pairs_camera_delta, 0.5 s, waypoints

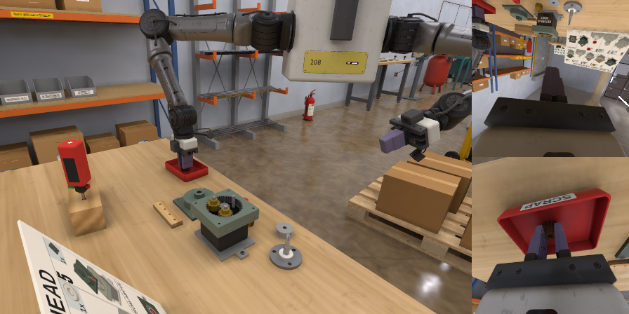R -182 22 1009, -2 91 40, 63 33 -70, 17. L 365 -31 674, -89 46 -4, 24 40 -88, 0. Base. Camera 467, 2 -91 -41

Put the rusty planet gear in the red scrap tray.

R: position x=+0 y=+1 z=+0 rotation rx=+0.0 ry=+0.2 rz=+0.1 grip=+10 | L: position x=+0 y=+0 z=+0 grip=+1 | base forward=+0 left=+0 turn_left=+0.0
